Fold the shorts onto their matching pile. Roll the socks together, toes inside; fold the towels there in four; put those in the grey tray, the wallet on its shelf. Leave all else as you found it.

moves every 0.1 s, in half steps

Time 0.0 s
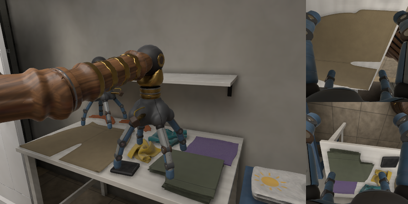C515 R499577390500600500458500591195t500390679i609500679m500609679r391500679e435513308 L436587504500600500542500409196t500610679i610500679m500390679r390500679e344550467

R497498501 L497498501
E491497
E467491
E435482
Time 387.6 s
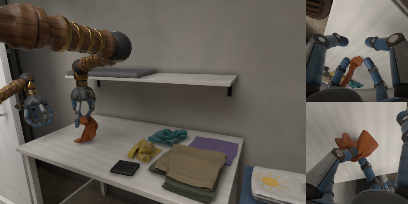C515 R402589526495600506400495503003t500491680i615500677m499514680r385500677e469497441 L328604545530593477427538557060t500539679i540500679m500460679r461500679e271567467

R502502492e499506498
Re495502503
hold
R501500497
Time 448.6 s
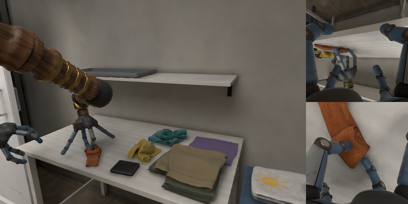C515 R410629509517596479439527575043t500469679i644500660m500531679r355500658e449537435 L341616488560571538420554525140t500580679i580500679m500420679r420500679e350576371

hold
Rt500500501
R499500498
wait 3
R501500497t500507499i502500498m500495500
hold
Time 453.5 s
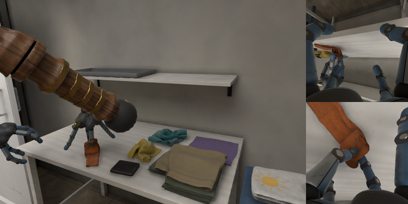C515 R414617501494599513454486588003t500490680i623500675m500513681r374500673e474552404 L341616487560571538420554525140t500580679i580500679m500420679r420500679e350576371

R506498477522510511500
R506500477522510511500
R505500475524512510500
R504500473524512510500
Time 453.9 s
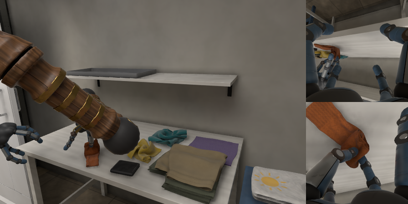C515 R416617497487594531463467587003t500491680i623500675m500513682r374500673e476561385 L341616487560571538420554525140t500580679i580500679m500420679r420500679e350576371

R502500474524512510500e494538412
R502500474525512509500
R503500476523510508500
R501502477522510507500
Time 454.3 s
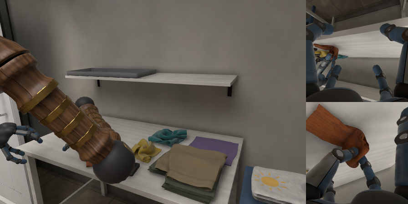C515 R417617492484587547473450582003t500491680i623500675m500513682r374500673e474569365 L341616487560571538420554525140t500580679i580500679m500420679r420500679e350576371

R502504478519510506500
R502504478518510504500
R500506479515510503500
R500508479515510503500
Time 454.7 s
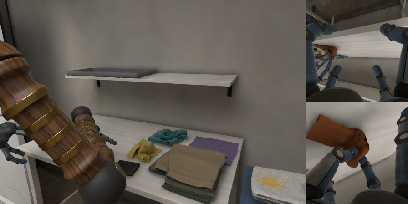C515 R417618488486577562482437575002t500491680i623500675m500514682r374500673e470574350 L341616487560571538420554525140t500580679i580500679m500420679r420500679e350576371

R501512481515510503500
R500512482515508503500
R500514482514508501500
R500514484513508502500
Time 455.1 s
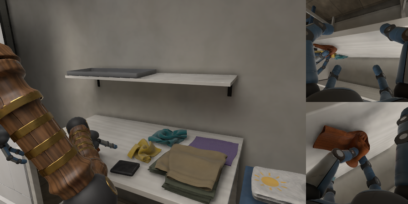C515 R418621484489569571489428568002t500491680i623500675m500514682r374500673e466575338 L341616487560571538420554525140t500580679i580500679m500420679r420500679e350576371

R497508490
hold
hold
hold
